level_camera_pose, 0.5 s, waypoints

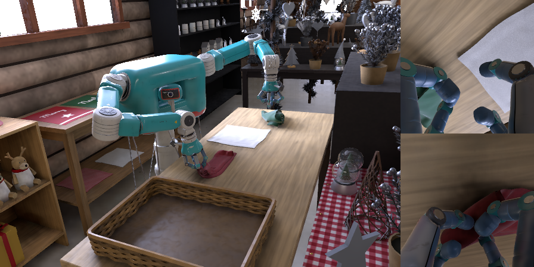R -53 611 1198, 17 99 3, 96 -17 23, 3, tips 0 1 113, 19 0 91, 0 17 122, -19 0 91. L 319 493 1604, 0 100 0, -36 0 -93, 37, tips 0 27 120, 19 0 91, 0 -23 123, -19 0 91. Base. Camera 1445, -2 36 93, 100 7 0
R487653550517599503596483523003t500500500i500500500m500500500r500500500 L580623651500600500464500407037t500500500i500500500m500500500r500500500 B500500500

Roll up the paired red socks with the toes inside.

R496642552504600500590496544001t500505497m500487494 Lt500499500
